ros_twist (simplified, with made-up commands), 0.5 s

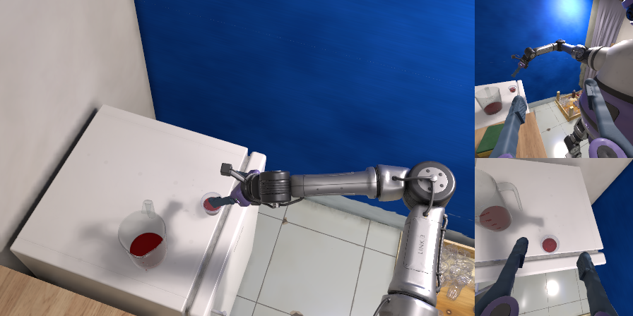R 487 -555 182, 61 -20 -77, -31 -95 0, 86. L 430 51 352, -44 -90 -7, -87 40 29, 100. Camera 299 10 1271, 15 -51 -84, -94 -33 3

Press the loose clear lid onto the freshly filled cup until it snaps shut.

finished: true
